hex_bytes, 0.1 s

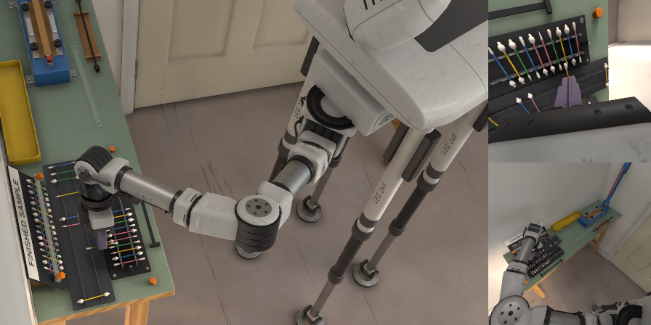R -82 1588 788, 10 94 -33, 28 -34 -90, 1. Camera 2441, 13 83 54, 99 -15 0

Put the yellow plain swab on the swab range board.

8727277B3800800800FED
